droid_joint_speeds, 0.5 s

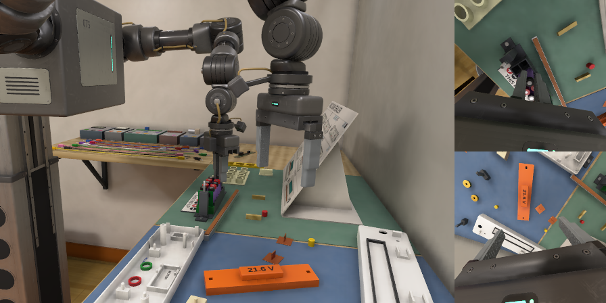R joints 116 33 -129 92 -66 20 116, 570 -321 193, 0 0 -100, -50 86 -1, 110. L joints 97 -1 -117 101 -62 2 47, 448 14 68, 1 -1 -100, 60 -80 2, 16. Torso joints 764. Camera 494 -833 337, -3 97 -23, 100 4 3

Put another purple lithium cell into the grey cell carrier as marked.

[0.00, 0.00, 0.00, 0.00, 0.00, 0.00, 0.00, 0.00, -0.02, -0.01, -0.01, -0.02, 0.01, -0.01, -0.01, 0.72, 0.000]
